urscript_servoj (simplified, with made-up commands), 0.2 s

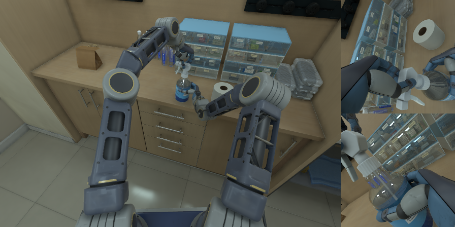R joints 28 60 30 102 147 58 -100, 868 -89 90, 56 83 0, 83 -56 0, 70, tips 14 -2 105, 17 80 106, 4 80 106, -10 79 102. L joints 6 64 75 40 -50 65 -35, 875 -90 219, 14 8 -99, -46 89 0, 15, tips 29 -25 103, 15 -59 105, 4 -47 103, -8 -36 47. Torso joints 499. Camera 143 -2 633, 69 -2 -72, -2 -100 0
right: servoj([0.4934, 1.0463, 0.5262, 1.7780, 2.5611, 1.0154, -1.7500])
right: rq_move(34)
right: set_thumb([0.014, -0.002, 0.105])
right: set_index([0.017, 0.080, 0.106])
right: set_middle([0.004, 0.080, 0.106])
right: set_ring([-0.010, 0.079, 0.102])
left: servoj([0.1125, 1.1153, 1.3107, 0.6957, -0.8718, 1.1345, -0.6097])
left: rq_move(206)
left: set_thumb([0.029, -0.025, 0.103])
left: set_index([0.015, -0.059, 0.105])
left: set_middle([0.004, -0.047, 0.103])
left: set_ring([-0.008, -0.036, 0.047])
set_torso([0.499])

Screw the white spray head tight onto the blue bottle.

right: servoj([0.4951, 1.0480, 0.5254, 1.7760, 2.5536, 1.0154, -1.7477])
right: rq_move(82)
right: set_thumb([0.012, 0.042, 0.099])
right: set_index([0.017, 0.053, 0.106])
right: set_middle([0.004, 0.066, 0.105])
right: set_ring([-0.010, 0.072, 0.102])
left: servoj([0.1562, 1.0554, 1.2470, 0.8470, -0.9229, 1.0176, -0.4412])
left: rq_move(161)
left: set_thumb([0.024, -0.015, 0.103])
left: set_index([0.015, -0.068, 0.105])
left: set_middle([0.005, -0.060, 0.104])
left: set_ring([-0.008, -0.036, 0.049])
